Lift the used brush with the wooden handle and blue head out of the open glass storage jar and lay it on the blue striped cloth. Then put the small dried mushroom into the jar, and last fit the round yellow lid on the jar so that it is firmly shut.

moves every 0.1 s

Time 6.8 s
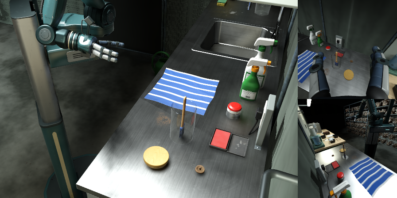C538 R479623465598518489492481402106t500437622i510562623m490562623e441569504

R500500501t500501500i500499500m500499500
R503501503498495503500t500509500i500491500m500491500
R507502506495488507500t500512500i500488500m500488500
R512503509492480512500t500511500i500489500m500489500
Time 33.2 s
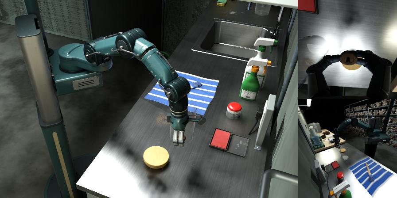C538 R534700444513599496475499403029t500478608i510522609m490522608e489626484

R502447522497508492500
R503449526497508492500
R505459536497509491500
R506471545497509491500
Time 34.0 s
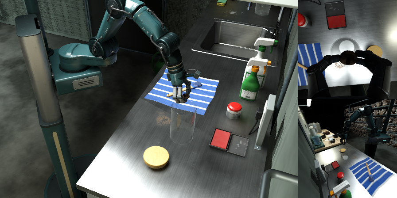C538 R540680474533593483454500411029t500478608i510521609m490522608e479603514

R500507509
hold
R499500500
hold
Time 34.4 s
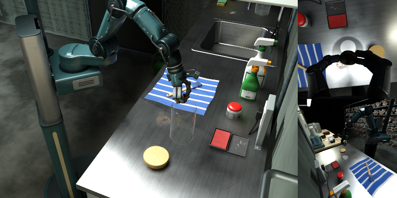C538 R540681475533593482453500412029t500478608i510521609m490522608e479602516

R499501500
R499506500
R499513500
R499516500
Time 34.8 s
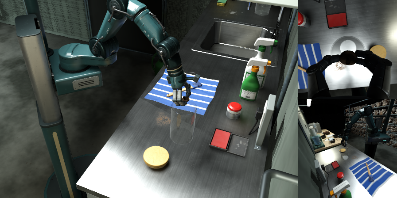C538 R540684475533593482453500412029t500478608i510521609m490522608e480603515

R499517500
R499516500
R499513500
R499506500500500499500
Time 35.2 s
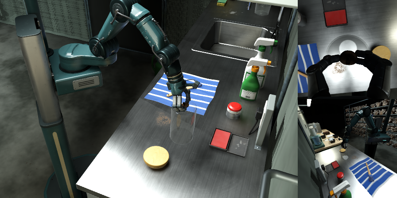C538 R540691475533593482453500412029t500478608i510521609m490522608e483605513

R498501501
hold
hold
R499498500t500502500m500498500
R499495500t500501500i500499500m500499500
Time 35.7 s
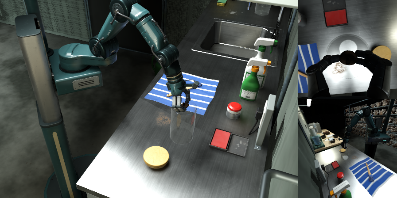C538 R540692475534593482453500412029t500478608i510521609m490522608e483605513

R498485500t500499500i500501500m500501500
R496475498t500498500i500502500m500502500
R486473487499503499500t500496500i500504500m500504500
R474478474498507498500t500495500i500505500m500505500
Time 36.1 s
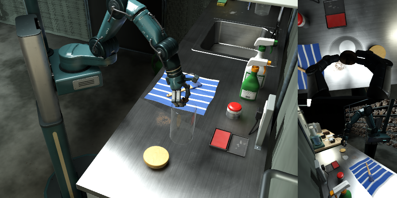C538 R538683473534592481452500412033t500476608i510523609m490524609e479603514

R464490465498509497500t500490503i500512506m500512507
R460502461498510496500t500488510i500517514m500518514
R461515461497510496500t500477513i500525513m500525513
R465524465497510497500t500473511i500527508m500527508e490502473
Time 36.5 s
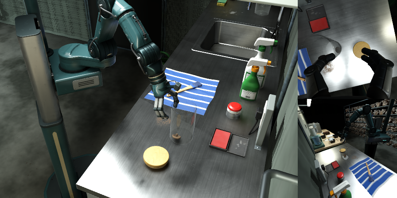C538 R522683456536590473440500420065t500463617i510541620m490542621e471601509

R477521478498507498500t500475506i500521503m500517504
R489515490499504499500t500484502m500511501
R495511497499502499500t500492500i500505500m500505500
R496511498499502499500
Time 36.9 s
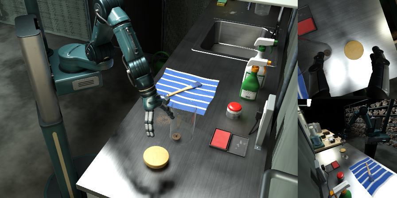C538 R516691450535588469434500425106t500438623i510562623m490561624e470602501

R495511497
R496511496500501499500
R495510496500502499500
R496510496499502499500
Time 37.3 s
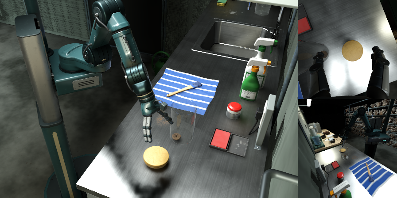C538 R514696448535588467432500427106t500436622i510563623m490563623e470603495

R496510497499502500500
R494513497499502500500
R494515497499502499500
R494516498
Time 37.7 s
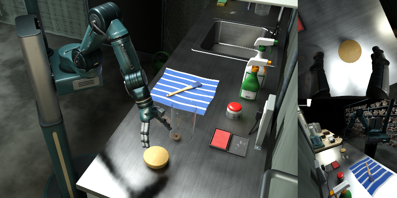C538 R513701446534587465430499429106t500436622i510563623m490563623e467606487

R496516499500501499500
R498516499500501499500
R499518499500501499500
R499521499500501499500
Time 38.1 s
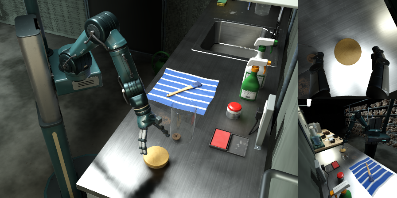C538 R511709444535587464428500430106t500436622i510563623m490563623e466611481

R499518500
R499508501
hold
hold
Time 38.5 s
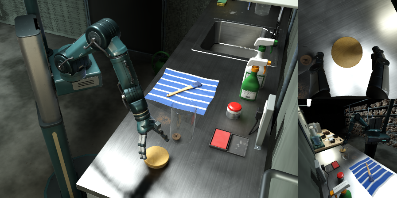C538 R510714444535587464428500431106t500436622i510563623m490563623e466615480

hold
R500500501
hold
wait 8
R501507501
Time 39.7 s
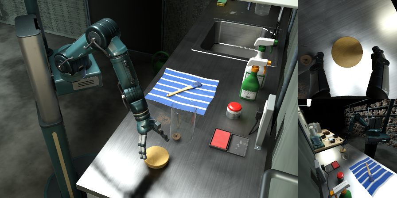C538 R510715444535587464428500431106t500436622i510563623m490563623e466615480

R502515502
R501518501e508513495
R501517501e510512495
R500516501e509511495
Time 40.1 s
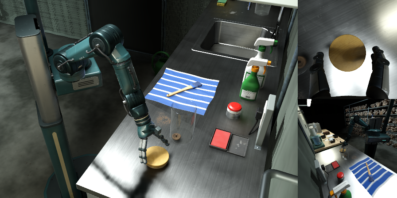C538 R511722444535587464428500431106t500436622i510563623m490563623e469621478

R500514501e509512495
R500508501
R500503502
hold
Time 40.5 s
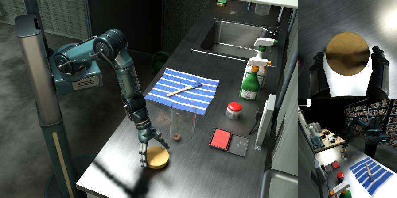C538 R511726444535587464428500431106t500436622i510563623m490563623e472624477

hold
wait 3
R501499501
hold
hold
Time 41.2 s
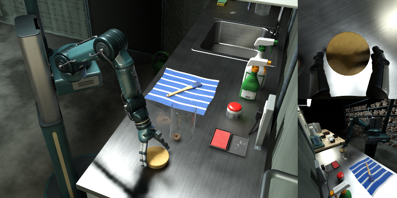C538 R511726444535587464428500431106t500436622i510563623m490563623e472624477

hold
Rt500508500i500491500m500491500
Rt500509502i500496501m500496501
Rt500517505i500487504m500487504
Rt500502499i500496499m500497499
Rt500497498i500500499m500498499
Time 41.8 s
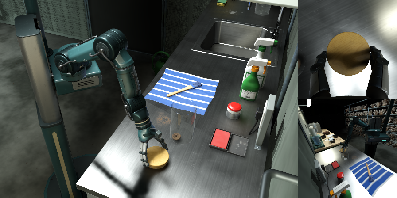C538 R511726444535587464428500431095t500446625i510555625m490555625e472624477

Rt500507501i500495501m500496501
Rt500528503i500483504m500484504
Rt500543500i500469503m500471504
Ri500468503m500470503
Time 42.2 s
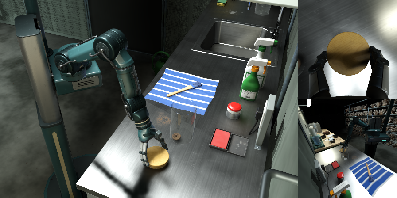C538 R511726444535587464428500431093t500447625i510554625m490555625e472624477

Rt500542495i500466500m500467500
R500493501i500466500
R501480502
R503466504500498500500t500540497i500467501m500469501
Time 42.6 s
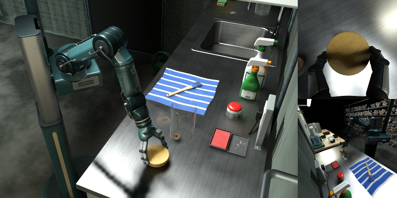C538 R511724444535587464428500431092t500448624i510554625m490554625e471620478

R506457508499496500500t500537498i500471501m500472502
R507457511499495500500t500532500i500474502m500476502
R508462511500495500500t500528500i500478502m500479502
R508467509500496500500t500526501i500480502m500481502
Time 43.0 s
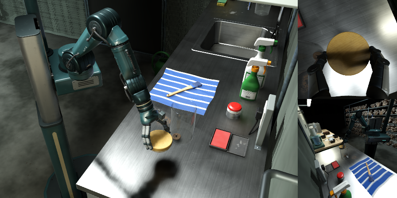C538 R514704448537586466433500426092t500448624i510554624m490554624e467607485

R508469508500496500500t500523501i500482502m500483502
R509468510500495500500t500522501i500482502
R509466513500495500500t500521501m500483502e501488536
R509465514500496500500t500522501e497490533
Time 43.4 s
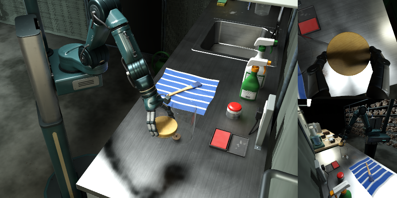C538 R519690453540586469438501421093t500447624i510554624m490555624e467600499

R513467518500495501500e498493530
R524470529500492501500
R532478538499491500500
R535488541499492500500
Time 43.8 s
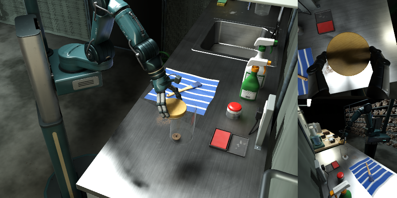C538 R526679462542587473446500416093t500447623i510554624m490555624e467598512

R530499536500494500500
R520508524500496499500
R510509513500497499500
hold
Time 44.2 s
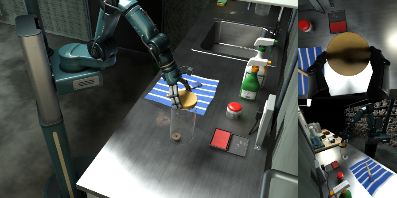C538 R538680476544586476453500412093t500447623i510554624m490555624e473599516

hold
hold
hold
hold
Ri500483502m500482503
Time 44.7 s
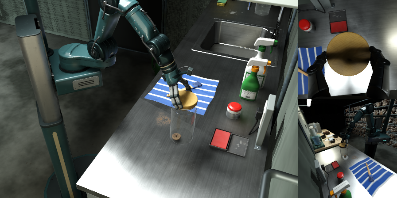C538 R538680476545586476453500411093t500447623i510554624m490555624e473599516

R498499499
hold
hold
hold
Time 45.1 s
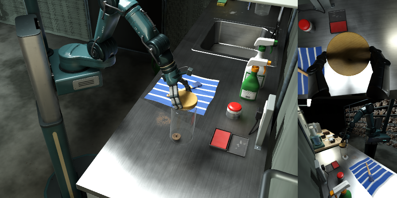C538 R538680476545586476453500412093t500447623i510554624m490555624e473599516

R499503501
R500507502
R500509501
R500508501
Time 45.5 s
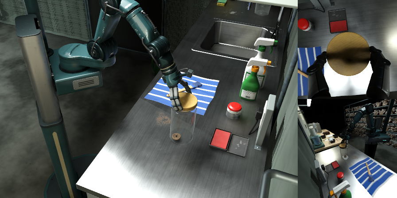C538 R538683476545586476453500412093t500447623i510555624m490555624e474600515

R499507500
R499506501
R498506501
R499505500
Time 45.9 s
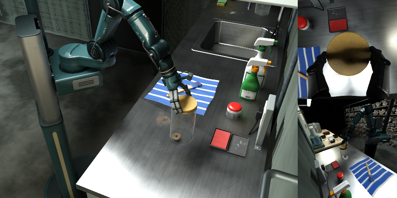C538 R538685476545586476453500412093t500447623i510555624m490555624e475600514

R499502500
R499500500t500523501i500484502
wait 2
Rt500518502i500488502m500486502
Rt500506501i500496501m500495501
Rt500499500i500501500m500501500
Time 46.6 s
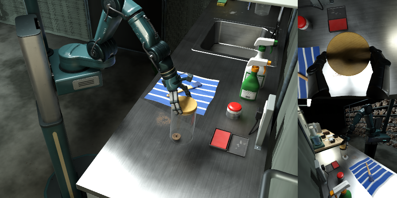C538 R538687476545586476453500412094t500447623i510555624m490555624e476601513

Rt500498500i500502500m500502500
Rt500497500i500503500m500503500
Rt500497500i500503500m500503500
hold
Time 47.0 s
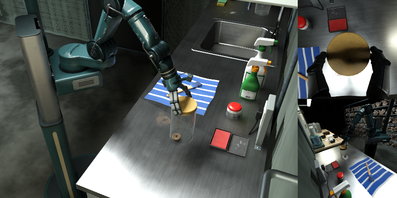C538 R538687476545586476453500412099t500444623i510558624m490558624e476601513

Rt500496500m500500501
R499498501501500501500m500500499
R500489501504500507500t500497499i500501500
R501479500508500514500m500501499
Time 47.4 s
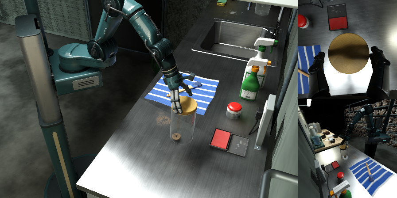C538 R539685476541589479454500411105t500440623i510560623m490559624e476601514

R500481498510500519500
R500488497511500522500
R501493497511500522500
R501494498510500519500
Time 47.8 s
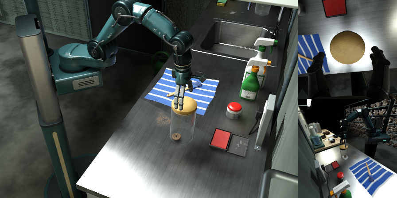C538 R539679475512599493453500412106t500439622i510560623m490560623e485607509

R500495500506500511500
R498496501
hold
R498498501
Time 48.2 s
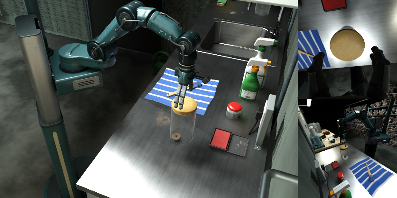C538 R539678475502600499453500412106t500439622i510560623m490560623e489610506

hold
hold
R499500500t500509500i500492500m500491500
R498501501t500512500i500488500m500488500
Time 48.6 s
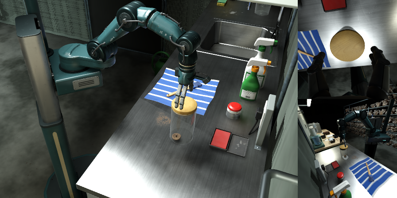C538 R539678475502600499453500412099t500443623i510557624m490556624e489611506

R498502501t500512500m500488500
R499503501t500509500i500490500m500489500
R499504501t500506500i500490500m500490500
R498504501t500505500i500496500m500496500
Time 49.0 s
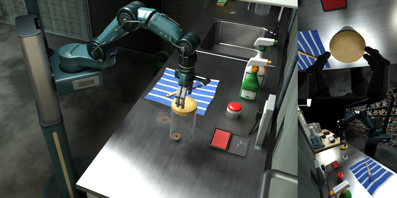C538 R539680475502600499453500412075t500454623i510544624m490543623e489611506

R498504501t500505500i500497500m500496500
R498504501t500501500m500499500
R499504501t500506501i500491500m500491500
R499503501t500499500i500498500m500498500
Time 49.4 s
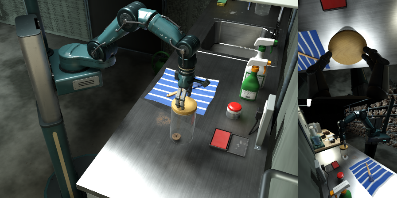C538 R539682476502600499453500412066t500458623i510540624m490538623e490611506

R498504500t500506500i500496500m500495500
R498506500t500520497i500487499m500487499
R499506501t500502500i500498500m500499500
R499506501t500498500i500503500m500504500
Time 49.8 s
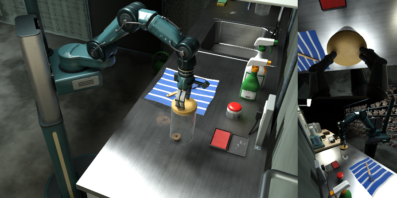C538 R539684475502600498453500412052t500468622i510534623m490534623e490612506

R500508501t500490500i500507500m500507500
R500510501501500501500t500489500i500508500m500508500
R500511501t500487499i500508499m500509500
R500512501t500486500i500509500m500509501
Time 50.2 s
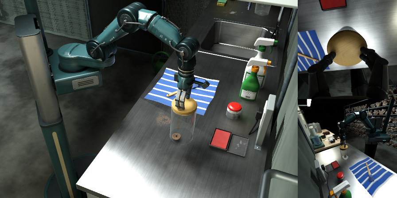C538 R539684475502600498453500411055t500466622i510535623m490535622e491612505

R500513501t500486500i500510500m500510501
R499512500t500486500m500510501
R499509500t500486500i500509500m500511501
R500504500t500486500m500512501
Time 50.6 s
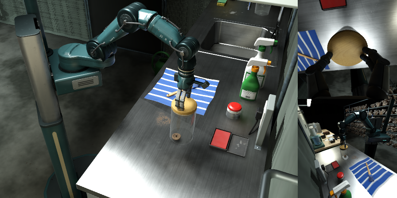C538 R539684476502600498454500411065t500459622i510540623m490536622e491612505

R500498500i500507500m500513501
R499491499i500501500
R498485499t500509501i500496501m500495501
R498484500t500516501i500491501m500487500
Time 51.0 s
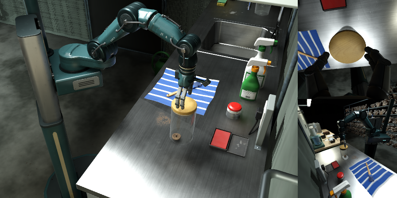C538 R539680475501600499453500412077t500453622i510544623m490545624e490611506

R498489501t500516501i500491501m500485500
Rt500512500i500492500m500489499
Rt500507499
R499499500t500506499i500495500m500496500
